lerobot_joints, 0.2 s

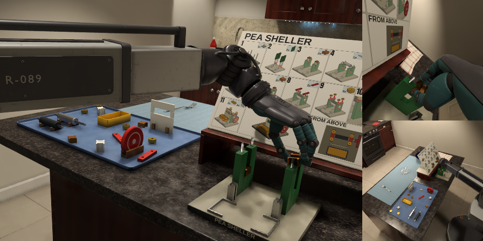R joints 10 91 128 -49 -71 72, 703 -257 131, 6 -25 -97, 27 -93 25, 17, tips 16 33 121, 20 65 123, 4 64 123, -13 78 120, -26 77 107. Torso joints 701. Base. Camera 88 -548 381, 67 69 -29, 73 -68 7
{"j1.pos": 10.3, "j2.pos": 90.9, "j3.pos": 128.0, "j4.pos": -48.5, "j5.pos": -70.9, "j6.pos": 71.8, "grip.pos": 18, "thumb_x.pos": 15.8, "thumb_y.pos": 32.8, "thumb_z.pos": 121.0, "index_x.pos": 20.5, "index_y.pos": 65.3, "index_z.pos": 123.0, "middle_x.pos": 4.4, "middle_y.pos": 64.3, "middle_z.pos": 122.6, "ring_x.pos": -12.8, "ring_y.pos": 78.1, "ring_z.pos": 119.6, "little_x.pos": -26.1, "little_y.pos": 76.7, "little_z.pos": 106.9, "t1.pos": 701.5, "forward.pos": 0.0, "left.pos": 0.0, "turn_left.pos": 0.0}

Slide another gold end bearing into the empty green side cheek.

{"j1.pos": 11.7, "j2.pos": 92.4, "j3.pos": 148.2, "j4.pos": -42.0, "j5.pos": -75.2, "j6.pos": 65.3, "grip.pos": 2, "thumb_x.pos": 18.3, "thumb_y.pos": 58.4, "thumb_z.pos": 110.2, "index_x.pos": 20.0, "index_y.pos": 49.5, "index_z.pos": 118.9, "middle_x.pos": 4.7, "middle_y.pos": 54.4, "middle_z.pos": 118.7, "ring_x.pos": -12.7, "ring_y.pos": 77.4, "ring_z.pos": 119.8, "little_x.pos": -26.7, "little_y.pos": 77.0, "little_z.pos": 106.6, "t1.pos": 701.5, "forward.pos": 0.0, "left.pos": 0.0, "turn_left.pos": 0.0}
